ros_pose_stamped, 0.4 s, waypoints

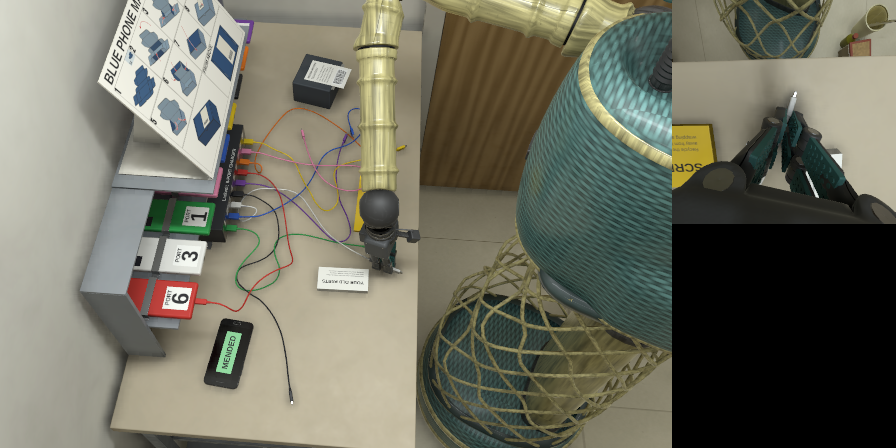R 413 171 21, -11 -1 -99, -6 100 0, 6. Base. Camera 182 882 1396, 24 -47 -85, -89 -45 0
pose: {position: {x: 0.4127, y: 0.1709, z: 0.0209}, orientation: {x: 0.029, y: -0.998, z: 0.003, w: 0.054}}
gripper: {position: 0.0065}
base: {forward: 0.0000, left: 0.0000, turn_left: 0.000}

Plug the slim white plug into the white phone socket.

pose: {position: {x: 0.4126, y: 0.1706, z: 0.0252}, orientation: {x: 0.029, y: -0.998, z: 0.003, w: 0.053}}
gripper: {position: 0.0003}
